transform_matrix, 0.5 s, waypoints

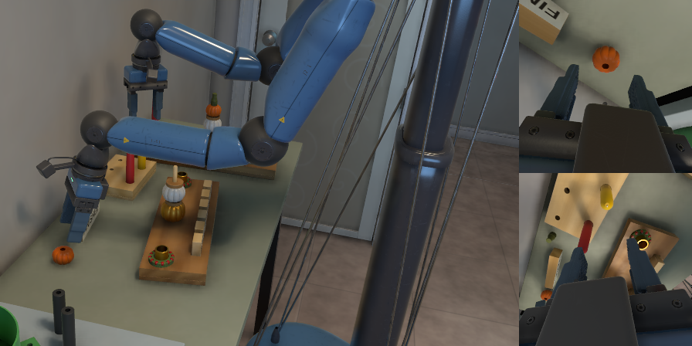R 550 -46 202, 0 0 -100, -77 -64 0, 52. L 574 312 82, 22 16 -96, -60 80 0, 64. Base. Camera 61 1308 803, 12 -88 -46, -98 -19 11
right matrix: 0.642 -0.766 -0.003 0.550 -0.766 -0.642 0.000 -0.046 -0.002 0.003 -1.000 0.202; gripper: 0.052
left matrix: -0.771 -0.597 0.223 0.574 -0.574 0.802 0.163 0.312 -0.276 -0.002 -0.961 0.082; gripper: 0.064
base: 0.000 0.000 0.000

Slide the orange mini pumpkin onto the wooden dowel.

right matrix: 0.641 -0.768 -0.002 0.549 -0.768 -0.641 0.000 -0.045 -0.001 0.002 -1.000 0.202
left matrix: -0.769 -0.599 0.224 0.585 -0.576 0.801 0.163 0.322 -0.277 -0.004 -0.961 0.029
